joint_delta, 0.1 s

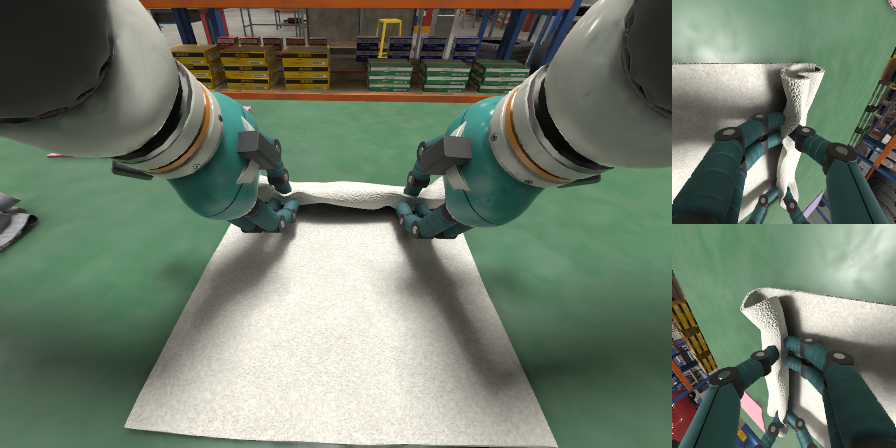R joints 94 50 -110 131 -156 67 123, 424 -89 856, 61 17 -78, -79 0 -62, 3, tips 0 -12 147, 12 7 147, -12 8 147. L joints 81 49 -94 129 -154 71 108, 430 63 857, 60 -20 -77, 79 -3 62, 0, tips 0 10 147, 12 -7 146, -12 -7 147. Torso joints 478. Base. Head 0 43. Camera 191 0 1037, 73 0 -68, 0 -100 0

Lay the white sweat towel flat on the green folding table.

R509504507500548481489497t500528485i500480490m500480490 L507499507501543500493499t500473485i500518491m500519491 B500500500
